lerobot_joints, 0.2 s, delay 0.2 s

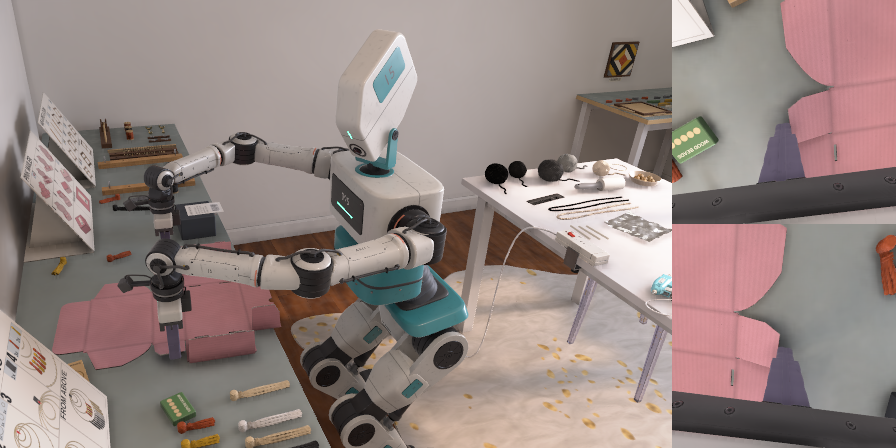R joints 98 32 -100 65 -79 86 -141, 586 -234 35, 0 5 -100, -12 -99 -5, 0. L joints 91 14 -85 42 90 -93 22, 628 162 35, -1 -5 -100, -10 -99 5, 0. Torso joints 192. Base. Camera 717 1238 907, -36 -81 -46, -92 38 4
{"right_j1.pos": 98.1, "right_j2.pos": 32.1, "right_j3.pos": -99.9, "right_j4.pos": 64.8, "right_j5.pos": -79.0, "right_j6.pos": 86.3, "right_j7.pos": -141.5, "right_grip.pos": 0, "left_j1.pos": 91.1, "left_j2.pos": 14.2, "left_j3.pos": -85.4, "left_j4.pos": 42.2, "left_j5.pos": 89.8, "left_j6.pos": -93.0, "left_j7.pos": 22.2, "left_grip.pos": 0, "t1.pos": 191.9, "forward.pos": 0.0, "left.pos": 0.0, "turn_left.pos": 0.0}

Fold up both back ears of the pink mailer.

{"right_j1.pos": 99.8, "right_j2.pos": 30.4, "right_j3.pos": -96.7, "right_j4.pos": 63.2, "right_j5.pos": -73.6, "right_j6.pos": 86.3, "right_j7.pos": -141.2, "right_grip.pos": 0, "left_j1.pos": 92.7, "left_j2.pos": 11.9, "left_j3.pos": -80.7, "left_j4.pos": 39.8, "left_j5.pos": 93.5, "left_j6.pos": -94.6, "left_j7.pos": 22.6, "left_grip.pos": 0, "t1.pos": 194.3, "forward.pos": 0.0, "left.pos": 0.0, "turn_left.pos": 0.0}
